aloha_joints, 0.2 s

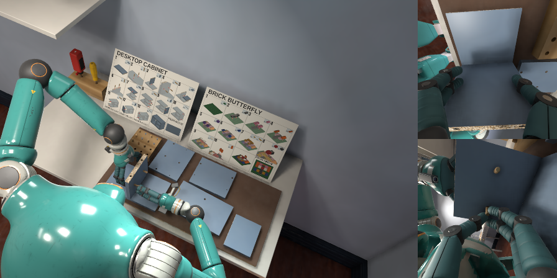R joints 16 41 -32 114 -58 47 -101, 303 -9 97, -1 100 -2, 26 -2 -96, 0, tips 0 -8 145, 12 9 147, -12 4 145. L joints 120 53 -114 127 -87 40 87, 344 55 107, 1 -24 -97, 100 -9 3, 87, tips 0 53 145, 12 -51 147, -12 -52 146. Torso joints 469. Base. Camera -193 -352 1284, 58 14 -80, 41 -90 13
[2.098, 0.917, -1.991, 2.219, -1.514, 0.701, 1.516, 0.69, 0.000, 0.053, 0.145, 0.012, -0.051, 0.147, -0.012, -0.052, 0.146, 0.273, 0.716, -0.551, 1.997, -1.016, 0.823, -1.756, 0.00, 0.000, -0.008, 0.145, 0.012, 0.009, 0.147, -0.012, 0.004, 0.145, 0.469, 0.000, 0.000, 0.000]

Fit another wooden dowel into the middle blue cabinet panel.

[2.097, 0.917, -1.991, 2.218, -1.513, 0.701, 1.514, 0.70, 0.000, 0.053, 0.145, 0.012, -0.052, 0.147, -0.012, -0.051, 0.146, 0.277, 0.712, -0.559, 2.000, -1.026, 0.812, -1.749, 0.00, 0.000, -0.003, 0.144, 0.012, 0.001, 0.143, -0.012, 0.004, 0.144, 0.469, 0.000, 0.000, 0.000]
